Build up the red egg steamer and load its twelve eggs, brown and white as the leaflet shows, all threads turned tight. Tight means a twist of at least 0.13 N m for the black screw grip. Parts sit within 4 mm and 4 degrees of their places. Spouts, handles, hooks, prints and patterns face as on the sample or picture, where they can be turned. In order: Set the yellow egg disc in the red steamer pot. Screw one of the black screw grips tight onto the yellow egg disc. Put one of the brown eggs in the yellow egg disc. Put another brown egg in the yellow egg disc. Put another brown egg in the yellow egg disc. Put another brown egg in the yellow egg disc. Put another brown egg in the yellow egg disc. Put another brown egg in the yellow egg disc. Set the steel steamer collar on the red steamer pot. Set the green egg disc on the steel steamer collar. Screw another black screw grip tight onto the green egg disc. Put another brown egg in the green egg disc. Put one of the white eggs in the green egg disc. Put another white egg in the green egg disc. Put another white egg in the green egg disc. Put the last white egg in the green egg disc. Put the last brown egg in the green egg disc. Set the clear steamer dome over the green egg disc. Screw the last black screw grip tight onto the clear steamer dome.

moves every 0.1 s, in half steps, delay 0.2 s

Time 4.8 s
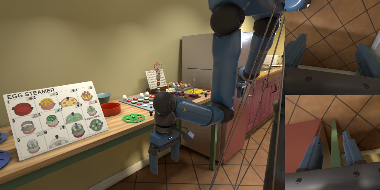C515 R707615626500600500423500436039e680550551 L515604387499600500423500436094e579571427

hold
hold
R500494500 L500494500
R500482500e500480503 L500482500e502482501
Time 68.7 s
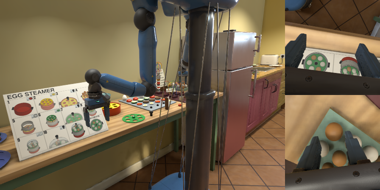C515 R599596707500600500400500507046e592530627 L439590456500600500423499437094e504557495

R498542506
R499548502500500500495
R499536497
R499520497
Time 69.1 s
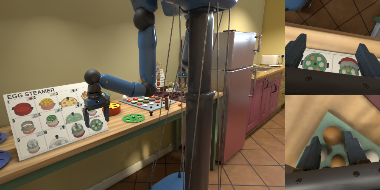C515 R598601707500600500400500507046e592529628 L439590456500600500423500437094e504557495

R499510497
hold
hold
R501500503500500500492
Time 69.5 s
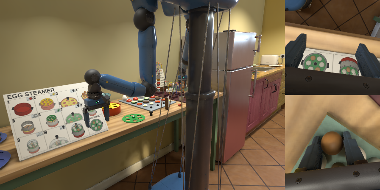C515 R598607707500600500400500507041e592528630 L439590456500600500423500437094e504557495

hold
hold
hold
hold
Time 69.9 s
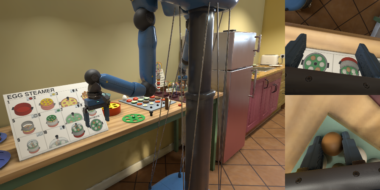C515 R598608707500600500400500507037e592528630 L439590456500600500423500437094e504557495

hold
hold
hold
R501500503
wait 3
R500482500
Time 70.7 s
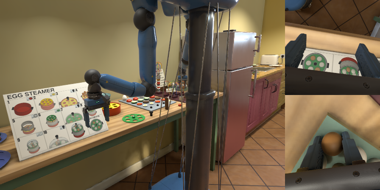C515 R598608707500600500400500507037e592527631 L439590456500600500423500437094e504557495

R500460500500498500500
R495432491500492500500
R488410482500484500500
R473410461498480499500
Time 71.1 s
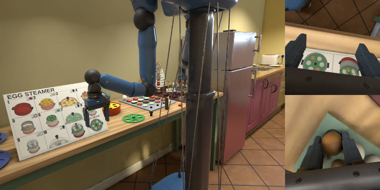C515 R598605707500600500400500507037e592529629 L439590456500600500423500437094e504557495

R457420441498480499500
R447436429498480499500
R443448423500480500500
R442456420513480501500
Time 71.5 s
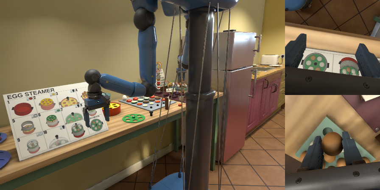C515 R594586701500600501400500495037e589537620 L439590456500600500423499437094e504557495

R442458420525482502500
R442456420529482503500
R442456420527482502500
R436464418523482503500
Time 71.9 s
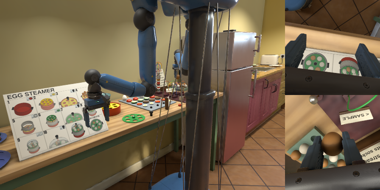C515 R582575685500600509402502480037e584548603 L439590456500600500423499437094e504557495

R432474418516480504500
R427488420507480505500
R422502421503480503500
R418510421498480504500
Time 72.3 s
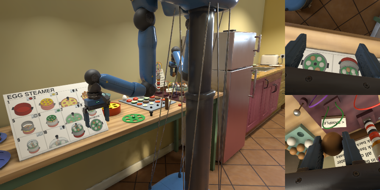C515 R566565664495596529406505466037e582555583 L439590456500600500423500437094e504557495

R418514421494480504500
R419514419494480504500
R418514421495480502500
R414516424493478501500
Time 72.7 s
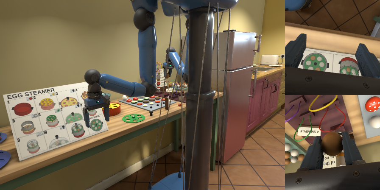C515 R549566647488595527412503452037e583557571 L439590456500600500423500437094e504557495

R414516426490478503500
R410516429491480501500
R409514432493480501500
R406514433494480500500
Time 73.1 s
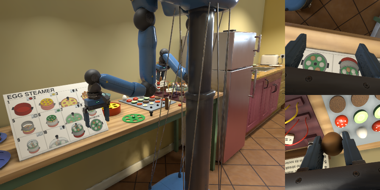C515 R533569631484596522420500440037e583557567 L439590456500600500423500437094e504557495

R405514435492480499500
R405514435493480497500
R407514436493480495500
R407514438494480493500
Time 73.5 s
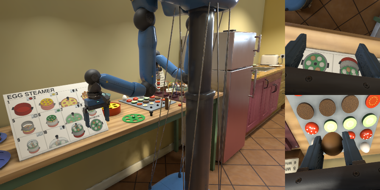C515 R510572615482597514431497428037e578556569 L439590456500600500423500437094e504557495

R403514441493482491500
R402514445494482489500
R402512449495482487500
R401512451494482482500
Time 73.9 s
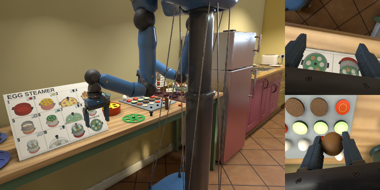C515 R492575603485599508441498420037e564554572 L439590456500600500423499437094e504557495

R400512453494480482500
R400512453496480488500
R400512453500482496500
R400512453499482502500
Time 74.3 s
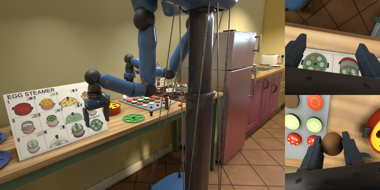C515 R468578590499600502454501411037e543545573 L439590456500600500423500437094e504557495

R406510455499482502500
R427508466499486502500
R453504477499492502500
R479502489499496502500
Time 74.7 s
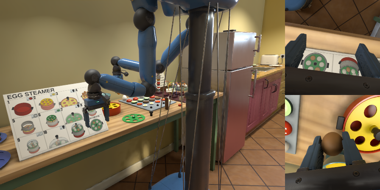C515 R447581580501600501466501406037e525533571 L439590456500600500423500437094e504557495

R494500498
hold
hold
hold
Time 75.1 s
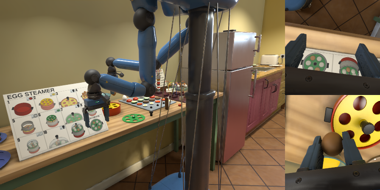C515 R440582577500600501470501405037e520528570 L439590456500600500423500437094e504557495

B500506500
B500518500
B500529499
B500536499
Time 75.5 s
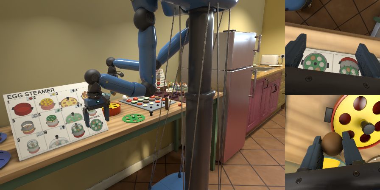C515 R440582577500600501470501405037e519528569 L439590455499600500423499437094e503557495

B500538500
B500536500
B500529500
B500518499
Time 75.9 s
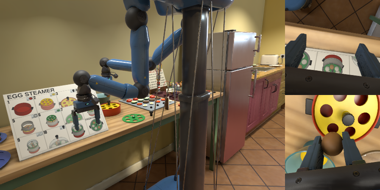C515 R431582569500600501470500405037e508528560 L429590448499600500422499437094e492557486

hold
hold
hold
hold
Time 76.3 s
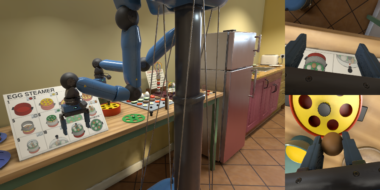C515 R421582561501600501470501405037e501528554 L419591440500600500422500437094e485557480

hold
hold
hold
hold
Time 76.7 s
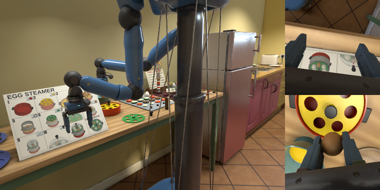C515 R423582563500600500470500405037e502528555 L421590441499600500422499437094e485557481

hold
hold
R500512496
R494530489502498501500
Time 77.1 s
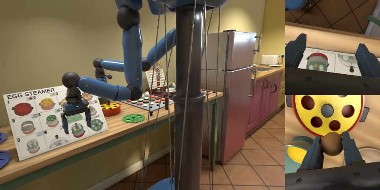C515 R422582562500600501470501405037e501528554 L420591440500600500422500437094e485557480

R493550491502496501500
R497562497502496501500
R501558503
R501548503
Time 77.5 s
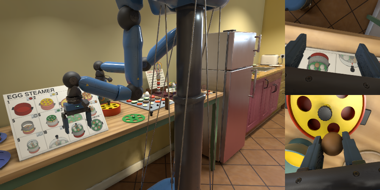C515 R421589561500600501471501404037e501527554 L420590441500600500422500437094e485557480

R502534501
R500522500499500502510
R500510500500500500505
hold
